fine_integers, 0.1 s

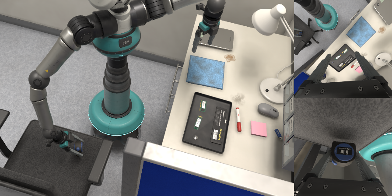R 230 -331 526, 24 52 -82, -91 41 0, 71. L 299 261 1104, -1 0 -100, -8 100 0, 80. Camera 976 -497 2074, -46 34 -82, 49 87 8
23013,-33068,52648,-14032,21802,4398,7138,29925,26103,110412,1223,-31328,-32,8000

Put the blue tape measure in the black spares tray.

23187,-32994,57632,-13832,21802,4403,6176,29912,26118,110414,1225,-31332,-30,8000
